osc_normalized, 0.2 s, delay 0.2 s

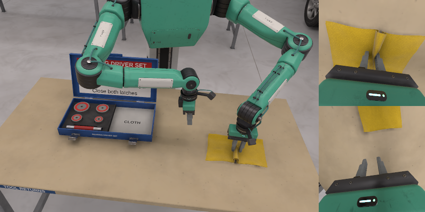R 483 2 101, 5 12 -99, 94 -33 0, 30. L 607 188 14, 0 0 -100, -34 -94 0, 20. Base. Camera 1269 -311 876, -75 16 -65, 19 98 3

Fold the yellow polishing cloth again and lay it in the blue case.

[0.000, 0.000, 0.000, 0.000, 0.000, 0.000, 0.45, -0.004, 0.001, 0.000, -0.003, 0.010, 0.001, 0.87, 0.000, 0.000, 0.000]
